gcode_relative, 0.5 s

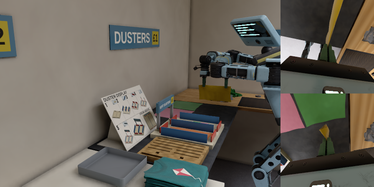R 542 -115 189, 0 0 -100, -2 -100 0, 2. L 370 -114 191, -1 0 -100, 0 -100 0, 2. Base. Camera 102 1850 551, 45 -87 -21, -89 -46 -1

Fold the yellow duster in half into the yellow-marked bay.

T1 G91 G1 X6.0 Y0.5 Z18.8 A0.0 B0.0 C0.5 S0.0
T2 G91 G1 X5.8 Y-0.4 Z18.9 A0.0 B0.0 C0.4 S0.0
